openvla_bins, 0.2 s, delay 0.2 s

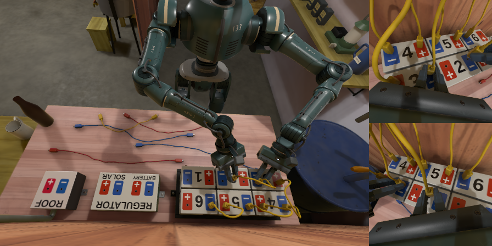R 175 195 608, 27 88 40, -87 40 -29, 17. L 291 216 638, -41 87 28, -86 -47 21, 17. Base. Camera 836, 6 -49 -87

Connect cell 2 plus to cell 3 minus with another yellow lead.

128 128 128 128 128 128 1 128 128 128 128 128 128 71 128 128 128
